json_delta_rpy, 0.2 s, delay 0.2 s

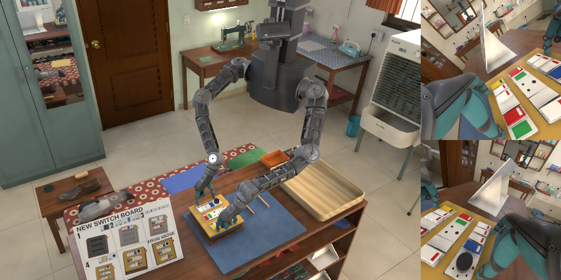R 636 11 86, 7 25 -97, 96 -29 0, 57, tips 15 -3 124, 15 94 125, 6 44 74, -10 41 66. L 696 201 86, 0 -1 -100, -95 30 -1, 56, tips 15 3 124, 15 -93 125, 6 -43 74, -10 -40 66. Base. Camera 1585 868 1380, -62 -53 -58, -66 75 0

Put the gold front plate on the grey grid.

{"right": {"position": {"x": 3.4, "y": 1.1, "z": 9.5}, "rotation": {"roll": 0.0, "pitch": -0.6, "yaw": -0.6}, "grip": 0.78, "thumb": {"thumb_x": -1.0, "thumb_y": -9.0, "thumb_z": -3.3}, "index": {"index_x": 0.0, "index_y": 11.5, "index_z": -3.5}}, "left": {"position": {"x": 3.8, "y": -0.8, "z": 11.4}, "grip": 0.78, "thumb": {"thumb_x": 0.0, "thumb_y": 10.3, "thumb_z": -2.6}, "index": {"index_x": 0.9, "index_y": -11.3, "index_z": -4.3}}}
